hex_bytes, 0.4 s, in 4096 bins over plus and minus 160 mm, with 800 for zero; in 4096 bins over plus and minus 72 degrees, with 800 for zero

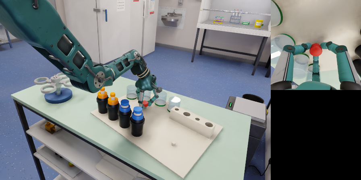R 61 494 760, 0 100 0, -99 0 -10, 30, tips 0 -24 151, 21 12 151, -20 11 151. Base. Camera 528, 2 48 88, 100 -3 0

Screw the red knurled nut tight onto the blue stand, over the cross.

7C58C55748027FF7B0E6D8008827B276F7A477E88E7A6780800800800
